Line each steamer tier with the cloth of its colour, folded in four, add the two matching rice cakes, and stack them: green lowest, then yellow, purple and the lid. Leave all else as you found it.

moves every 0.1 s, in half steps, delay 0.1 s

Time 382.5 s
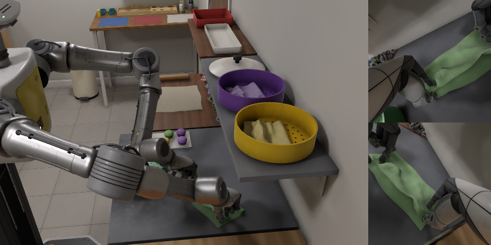C532 R531727460500600500559500581009t515532634i516568635m507547578r489544571e465622394 L499726498500600500420500440010t515469634i516432635m507453577r489457571e462632558

R492500497t499492500i500506500 L493502498t499503500i499490501m499500502
R493498498t498490500i499508500 L493502498t499504500i499489501
R494498500t498490500 Li499489500m500500501
L497502503
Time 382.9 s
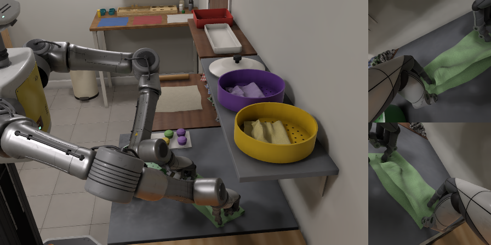C532 R530727459500600500559500581018t515526634i517573635m506547580r489544571e464622393 L499726497501600500420501440016t515472634i516425635m506453579r489457571e462632557

Rt500501500i500501500 Li500495500
Rt500504500i500499500
Rt501509499i501494499m500500499r500500499 Li500499501
Rt501513498i501489498m500500496r500500497 Li500500501
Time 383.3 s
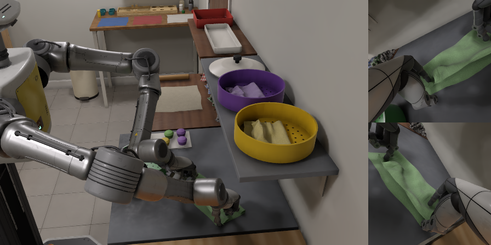C532 R530727459500600500559500581023t514522634i516576635m506547580r489544571e464622392 L498726497501600500420501440022t515474634i516419635m507453580r489457571e462632557

Rt501514497i501487497 Li500501501
R496496501t500509498i501492498 L499500501t500502500i501500500
R494490503t499500500i500501500m500500501 L499492501
R494482503t498492502i499509502m500500502r500500502 L499486501t499503500i500499500
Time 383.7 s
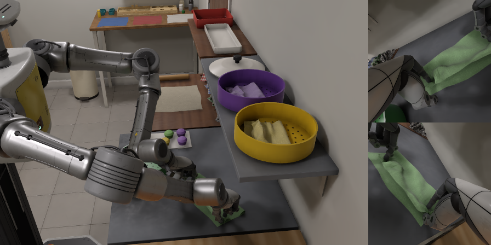C532 R530727459500600500559500581003t516536631i518564633m506547576r489544568e464622392 L498726497501600500420501440022t514474634i516420636m507453580r489457571e462632557

R496476504t497486503i498515503m500500502r500500503 L499478501t500503500
R493476504500502500500m500500502 L497476503500502500500i499500500
R488476505500512500500t499493501m500500502 L495476507500510500500i500501500
R483476505500520500500m500500502 L495476510500518500500
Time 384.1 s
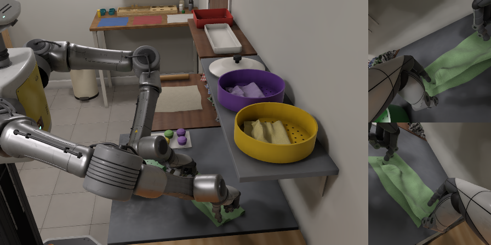C532 R530723459500600500560500580021t514524634i516577635m507547578r489544571e463619391 L499723497500600500420500441025t514478634i516419636m507453580r489457571e463629559

R477474505500526500500i500501500 L495476515500520500500
R471472510500526500500 L495474521500520500500
R464472514500526500500 L492474526499520501500e497468538
R465476512501522499500 L492476526500518500500
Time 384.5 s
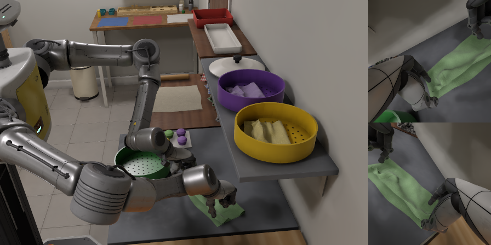C532 R526717460499600500572501569025t514522634i516580636m507547580r489544571e458626382 L498718500500600500412501452025t514478634i516420636m507453580r489457571e462625565

R478484509501512499500 L495486518500512500500
R491494502500504500500 L497494506
hold
hold
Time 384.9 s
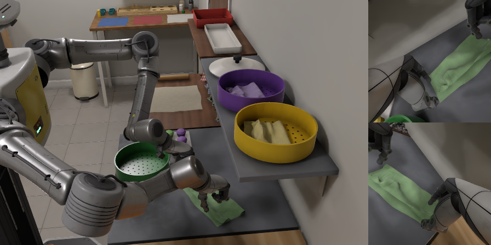C532 R521714462500600500579500561025t514522634i516580636m507547580r489544571e455629379 L497715503500600500408500460025t514478634i516420636m507453580r489457571e462620570

hold
L515500508500490500500t500499500i500502500
L532504514500480500500t501495500i500506500
L537508517500476500500t501492500i500509500
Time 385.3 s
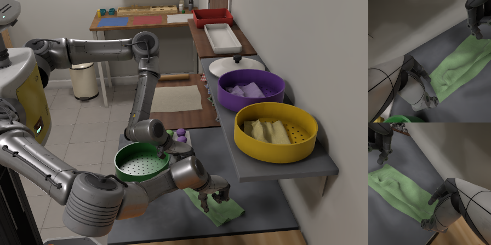C532 R521714462500600500579500561025t514522634i516580636m507547580r489544571e455629379 L498715503500600500409500458025t514478634i516420636m507453580r489457571e462621569

L532510514500476500500t502490500
L524512511499476499500t502489500i500508499
L515514508499478499500t501491500i500507499e502516479
L508518506501486499500t500497500i500506500
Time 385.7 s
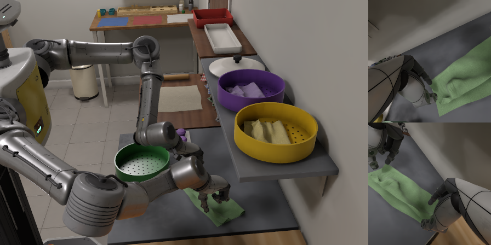C532 R522714462500600500579500561025t514522634i516580636m507547580r489544571e455629379 L506718506500600500418500443010t516468634i517429636m507453580r489457571e462624567

L506522503t500497500i500504500
R499498501 L501526501t500501500
L499524501t501495499i501504499m500500499r500500499
L497520503t500499500i500501500m500500501r500500501
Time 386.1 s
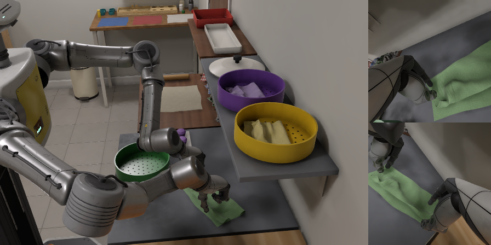C532 R522714462500600500579500561025t514522634i516580636m507547580r489544571e455629379 L507723507500600500422500438003t516463634i517435635m507453580r489457571e462628564

L497516503t500498499i500502499m500500501r500499500
L499510501t500495498i500506498m500500498r500500498
L497506500t499500500i499500500m500500499r499500500
Lt500497500i500502500r500500499
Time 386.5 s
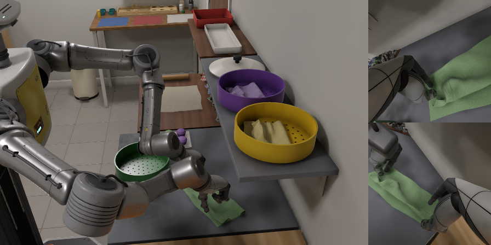C532 R522714462500600500579500561025t514522634i516580636m507547580r489544571e455629379 L507726507500600500422500438000t517460633i517438634m507453580r489456571e462631564

L497500503t500494499i501505499m500500497r500499497
Lt500493498r501500497
Lt500495498i501505498r500500497
L499500501t500498500i500502500m500500497r500500497
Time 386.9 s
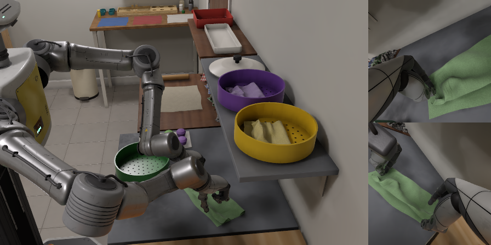C532 R522714462500600500579500561025t514522634i516580636m507547580r489544571e455629379 L507727507500600500422500438000t518455633i518443634m507453577r489456568e462631564

Lt499501500i499499500m500500497
Lt499501501r500500498
L496500498t499502500i500498500m500501500r500500501
L493500498t499505501i499496501m500500502r500501504
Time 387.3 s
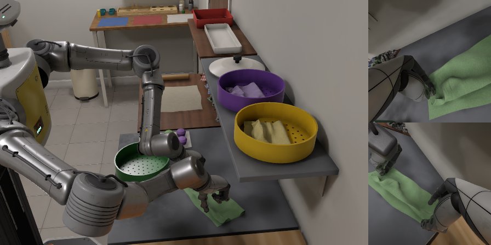C532 R522714462500600500579500561025t514522634i516580636m507547580r489544571e455629379 L507727507500600500422500438000t518456633i518442634m507453573r489456565e462631564

L492500497t498510501i499491501m500499504r500501506
L492500497t499508502i499494502m500499504
L492500497t498511501i499491501r500500503
L492502497i499493501m500500502
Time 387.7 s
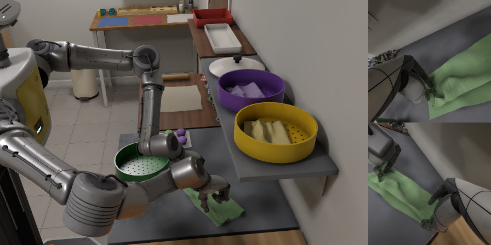C532 R522714462500600500579500561025t514522634i516580636m507547580r489544571e455629379 L506727506500600500422500438000t517460633i517437635m507452577r489457570e462631563

L492502497t498513501i499489501
L492502497t498510501i498492501m500501501
L492502497t498513501i499489501m500501501
L492502497
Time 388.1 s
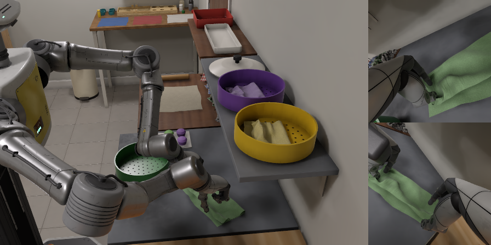C532 R522714462500600500579500561025t514522634i516580636m507547580r489544571e455629379 L505727505500600500422501438010t516468634i517431635m507452579r489457571e462631563

L492502497t498512500i499488500
L490502498t498510501
L492502500t499507501i499489500
L493502498t499506500i500490500
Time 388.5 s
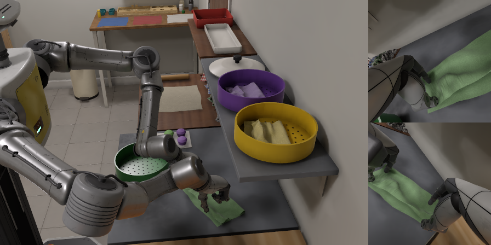C532 R522714462500600500579500561025t514522634i516580636m507547580r489544571e455629379 L504727504500600500422501438025t514479634i516421635m507453580r489457571e462632562

L492502497t498509500i500489500
L492502497t498511499i500491499
Li500493499
Lt500502500i501497500
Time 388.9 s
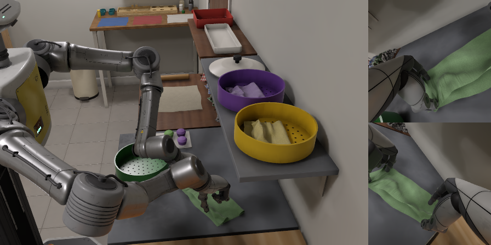C532 R522714462500600500579500561025t514522634i516580636m507547580r489544571e455629379 L503727503500600500422500438036t513484634i516410635m507453580r489457571e462632562

Lt501490500i501508501m500500499r500500499
Lt501485499i501514500m500500496r500500497
Lt501485499i501514500
Lt500491499m500500497r500500497
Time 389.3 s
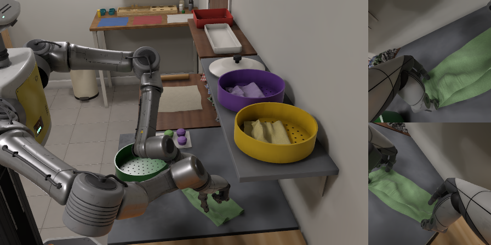C532 R522714462500600500579500561025t514522634i516580636m507547580r489544571e455629379 L503727503500600500422500438031t514480634i516413635m507453579r489457570e462632562

Lt500495500i501505500m500500497r500500497
Lt500499500i500501500m500500497r500500497
L496488501i500501500m500500497r500500497e502488496
L496472501m500500498r500499498
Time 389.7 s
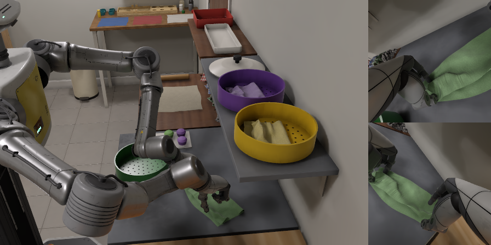C532 R522714462500600500579500561025t514522634i516580636m507547580r489544571e455629379 L503727503500600501422501438018t515471633i517422635m507453574r489457566e462632561

L499464501t499507501i499499500m500500506r500500505
L499468501
L498474504497508500500t498508501i499495501m500500506r500500506
L498480507496520498500t500503501i500498501m500500503
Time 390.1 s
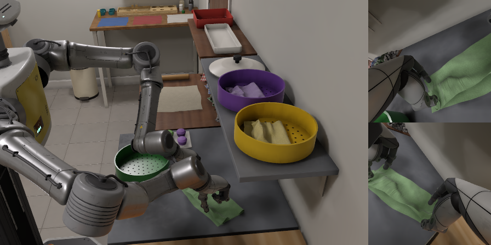C532 R522714462500600500579500561025t514522634i516580636m507547580r489544571e455629379 L503721503500600500422500438023t514476634i516421635m507453578r489457569e462627562

L501484513494528497500t500501500
L501488516494530497500t500498500i500502500
L502490520493528495500t500496499i500503499e494488544
L503494521494528497500t501492499i501507499m500500498r500500498e491490546
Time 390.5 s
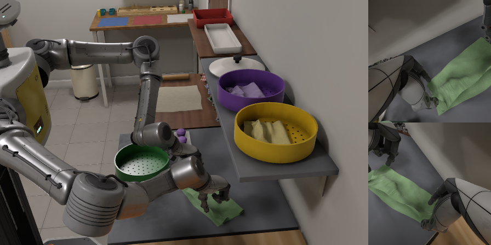C532 R522714462500600500579500561025t514522634i516580636m507547580r489544571e455629379 L503718505502600497412500452026t514479634i516419636m507453580r489456571e462624570

L501494516496520498500t500499500i500501500m499500500r500501500e493496534
Lt500497500i500504500m500500499r500500499e496498514
Lt499503500i499498500m500500501r500500501
hold
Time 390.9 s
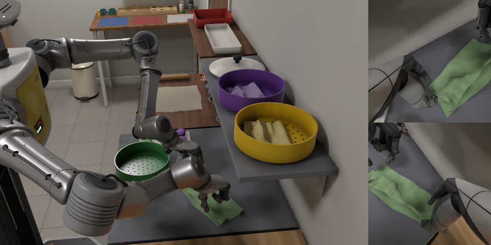C532 R522714462500600500579500561025t514522634i516580636m507547580r489544571e455629379 L504717507503600494406500465020t514475634i517423635m507453580r489457571e460622577

hold
hold
R490496509503512500500 L503498503497512500500
R481494515507526502500 L504498504494524500500
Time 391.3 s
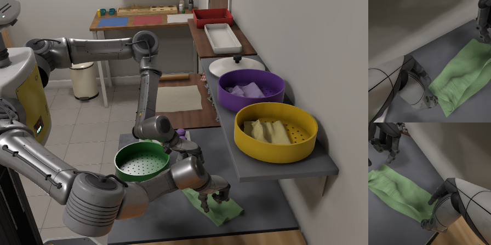C532 R522714462500600500579500561025t514522634i516580636m507547580r489544571e455629379 L504717507502600494406500465023t514477634i516422635m507453580r489457571e460622577

R478494517510532502500 L505500506494530500500
R481494517511532503500 L505498506494530500500
R481496517511532503500 L507498505494528500500e493498525
R481498517510532502500 L506500503494528500500e492498524
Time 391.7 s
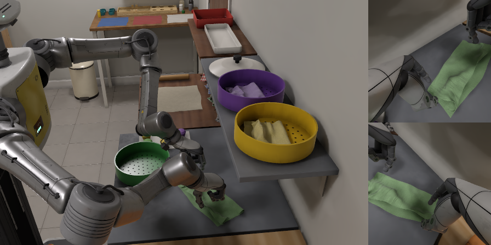C532 R518713465499600507590498544025t514522634i516580636m507547580r489544571e453635377 L505717508501600490401499483023t514477634i516422635m507453580r489457571e459622583

R482498519508532503500 L506500503494530500500t500496500i501503500m500500499r500500499
R481498520508532503500 L504500504494530500500t500500501i500501500m500499500r500500501
R482498522510530502500e504526513 L505500506493528498500t500497500i500503500r500500499
R481498520511530503500 L507498505493528498500t500501500i500499500m500500501r500500501
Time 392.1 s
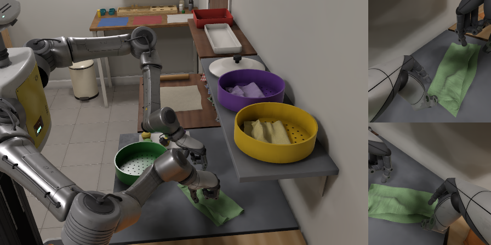C532 R515713469499599514598498521025t514522634i516580636m507547580r489544571e452642378 L507717508498599487400499505020t514475634i517423635m507453580r489457571e457621588

R482498522510532505500 L506498503494530500500t500501500i500499500e496496514
R482500522508532503500 L506498503494530500500
R483500523507530499500 L506500503494526503500
R482500525506528497500 L506500503494524503500
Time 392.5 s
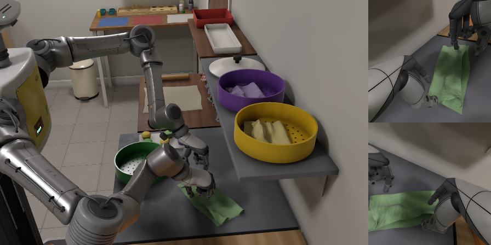C532 R511713474501598522600500498025t514522634i516580636m507547580r489544571e453648381 L508717508496599484403500526022t514476634i517422635m507453581r489457572e455621592

R482500527506528497500 L507498502494522503500
R483502529506528497500 L506500500496522501500
R484502530504526496500e513530542 L506500500497522503500
R483502532503526497500 L506500500496522504500
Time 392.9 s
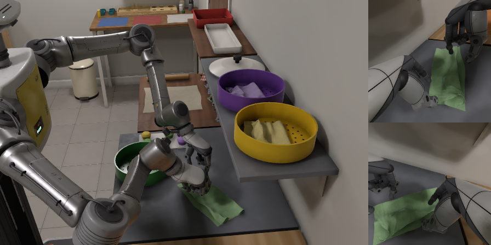C532 R508713479507596526597499477025t514522634i516580636m507547580r489544571e454656387 L510718508491598482409500542022t514476634i517422635m507453581r489457572e455620593

R483502532504528499500 L507500502494522503500
R483504532506528497500 L506500500496522501500
R484506530506528497500 L506500500497522503500
R484506530504528496500 L504500499496522504500
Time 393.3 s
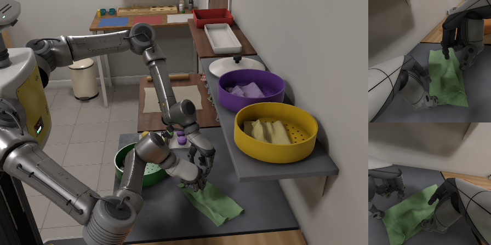C532 R506714486514595527591498459025t514522634i516580636m507547580r489544571e456662396 L511718508486597481417499556022t514476634i517422635m507453581r489457572e456618591

R486504529504528496500 L506502500496522504500
R486506529506528497500e504528553 L506502500497522503500
R486508526504528499500 L504502499496522501500
R486508523503528497500 L504502499496522501500
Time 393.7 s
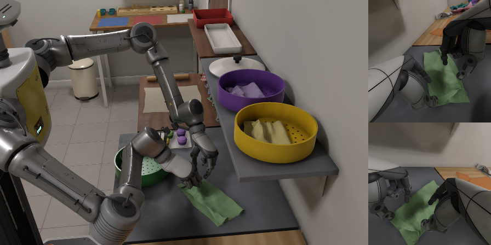C532 R503716492522594528581499441025t514522634i516580636m507547580r489544571e456670406 L513719508480596481428499569022t514476634i517422635m507453581r489457572e458615585

R488508519504528496500 L504504499497522503500
R491508517506526497500 L503504497497522503500
R492512512504516499500 L502508496497514503500
R494518511 L500512497
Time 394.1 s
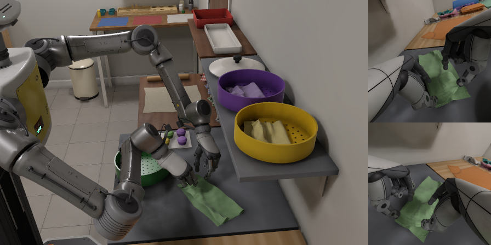C532 R502718496529592526567500426025t514522634i516580636m507547580r489544571e455676416 L514720508476595482440500580022t514476634i517422635m507453581r489457572e460616579

R494524508 L500518497
R495526507e500504508 L500518497
R496516504 L499512496
R497504500
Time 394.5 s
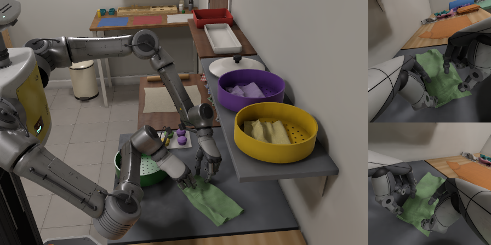C532 R501723498529592526565500424025t514522634i516580636m507547580r489544571e454679419 L514724507475595482442500581022t514476634i517422635m507453581r489457572e460620577

hold
hold
hold
hold
R501498499
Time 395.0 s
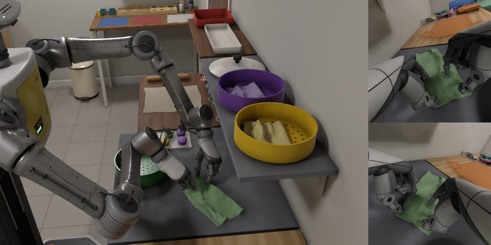C532 R500723498529592526565500424025t514522634i516580636m507547580r489544571e454679418 L514724507475595482442500581022t514476634i517422635m507453581r489457572e460620577

R502500496
hold
R499498499
hold
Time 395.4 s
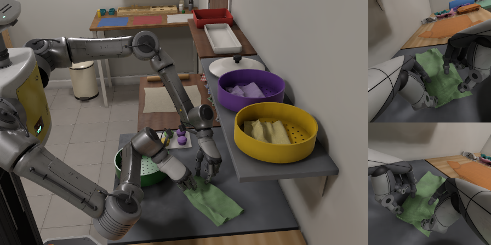C532 R501723497529592526565500424025t514522634i516580636m507547580r489544571e454679418 L514724507475595482442500581022t514476634i517422635m507453581r489457572e460620577

hold
R497508500 L497506500
R497516500 L497514500
R497516500 L497514500
R499508501 L497506500
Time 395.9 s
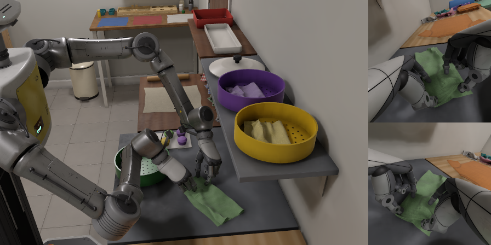C532 R501726498530592526565500424025t514522634i516580636m507547580r489544571e453680418 L514726507475595482442500581022t514476634i517422635m507453581r489457572e460622576

R497506500 L497504500
R499504499 L497506500
R499504499
hold
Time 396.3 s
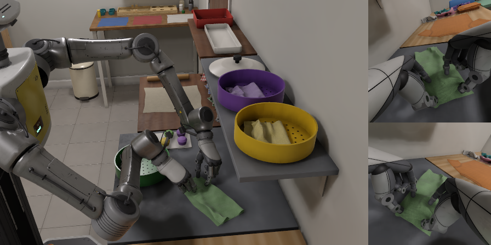C532 R501726498530592526565500424025t514522634i516580636m507547580r489544571e453680418 L514726507475595482441500581022t514476634i517422635m507453581r489457572e460622576

hold
Rt500503499i500497499
R500504497t500507499i500493499m500500499r500500499 Lt500496500i500504500m500500499r500500499
R502504496t501511498i501489498m500500496r500500497 Lt501492499i501508499m500500496r500500497
Rt501510499 Lt501490498i501509498
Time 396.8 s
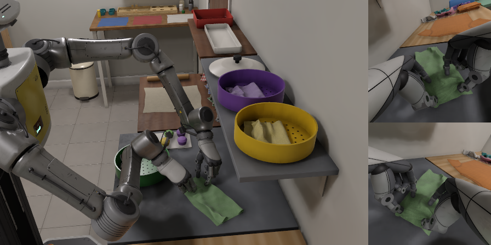C532 R501727498530592526565500424020t514525634i517576635m507547579r489544571e453680418 L514726507475595482441500581020t514475634i517424635m507453580r489456571e461622576

R500502497t500508499i500493499m500500497r500500497 Lt501490498i501508498m500500496r500500497
R500500497t500505499i500496499m500500497r500500497 Lt500494499i500505499m500500497r500500497
R500500497t500504499i500496499m500500497r500500497 Lt500497500m500500497r500500497
R500500497t499502500i500497500m500500497r500500497 Lt499498500i500503500m500500497r500500497
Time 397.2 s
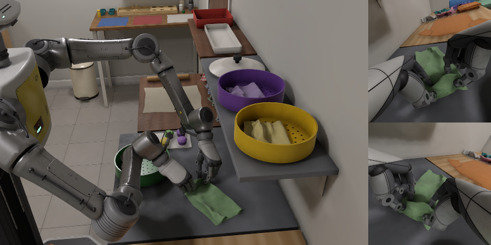C532 R501727497529592526565500424006t516535632i517568633m507547574r489544567e453680418 L514727507475595482442500581005t516464632i518433633m507453575r489456567e460623576

R500500497t499498501i500501501m500500497r500501497 Lt499497500i500503500m500500497r500500497
R500500497t499497501i499503501m500501498 Lt499497500i500503500m500500497r500499497
R500500497t499499501i499501501 Lt499497500i500503500m500500497r500499497
R500500497t500501500i500499500 Lt499497500i500503500m500500497r500499497
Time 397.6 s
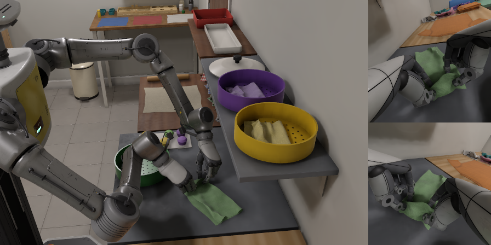C532 R502727497530592526565500424006t516535633i517567634m507548571r489545563e453680417 L514727507475595482442500581001t517462632i518436633m507453571r489456564e460623576

R500500497t499503500i500497500 Lt499497500i500503499m500499498r500499498
Rt500504499i501496499m500500499r500501499 Lt499497500i500503499m500499498r500499498
Rt500505499i500496499m500500498r500501498 Lt499497499i500503499m500498499r500498499
Rt500505499i501495499 Lt499498500
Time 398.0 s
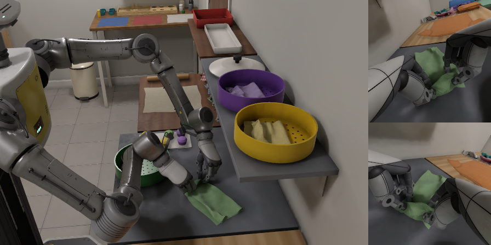C532 R502727496529592526565500424002t517537633i518564634m507548570r489545563e453680417 L514727507475595482442500581000t517458632i518439633m507452568r489455561e460623576

Rt499501500i499499500 Lt499498500i500502500
Rt499497501i499502501m500500501r500500501 Lt499498500
Rt499497501m500500502 Lt499498500i500503500
Rt499498501i500501501m500500503r500499502 Lt499498499
Rt499500500r500499502 Lt500497499i501504499
Rt500502500i500498500 Lt500497499
Rt500505499i500495499r500501500 Lt500495499i501506498
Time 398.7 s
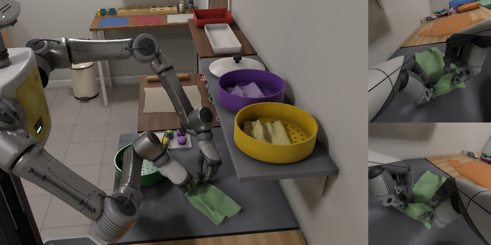C532 R502727496530592526565500424001t517538633i517563634m507548572r489545564e453680417 L514727507475595482442500581000t517457632i518440634m507451568r489453560e460623576

R500496500t500508498i501492498m500500498r500501498 L497496500t500493498i501507497
R500490500t500506498i501494498m500501497 L497492500t500493498
R499484499t499501500i500499500r500501498 L497486500t500493498i501508498
R499482499t499501500m500500499r500500499 L496482498t500493498
R499478499m500499501e508486500 L496476498t500493498
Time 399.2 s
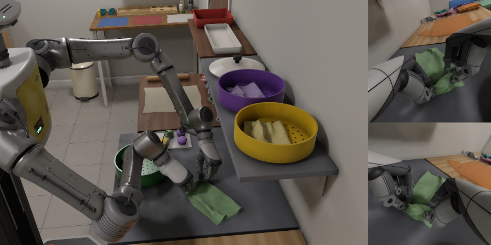C532 R502726496529592526565500424000t517541633i518560634m507549569r489546562e453680417 L514726507475595482442500581000t518456632i518440633m507451568r489453560e460622576

R499474499t500502500i500498500r500499501 L499474499t500491497i501509497
R499468499 L499470499t500491497
R499468496t500503499 L497470497t501490497
R499478499t500503499i501497499 L497478497t501490497
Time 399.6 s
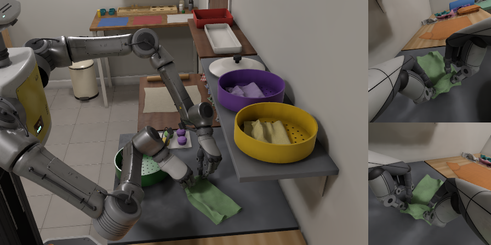C532 R502721496529592526565500424000t517541633i517560635m507548570r489545562e454677416 L514721507475595482441500581000t517457633i518441634m507451568r489453560e460617577

L499490499t501490497
Lt501490496i502510496
Ri500497499 Lt501490496
R499498499 L497498500t501490496
